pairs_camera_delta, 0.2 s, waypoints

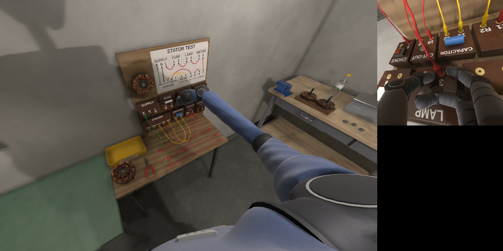R -45 -182 1075, -13 -5 99, -98 13 -12, 0, tips 0 -24 172, 15 22 178, -15 -25 120. Base. Head -20 45. Camera 930, 0 -70 -72

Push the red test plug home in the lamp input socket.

position x=+0 y=+0 z=+0 rotation rx=+0.0 ry=+0.0 rz=+0.0 grip=-1 thumb thumb_x=+0 thumb_y=-1 thumb_z=-2 index index_x=+0 index_y=-7 index_z=+0 middle middle_x=+0 middle_y=+0 middle_z=+0 | base forward=+0 left=+0 turn_left=+0.0
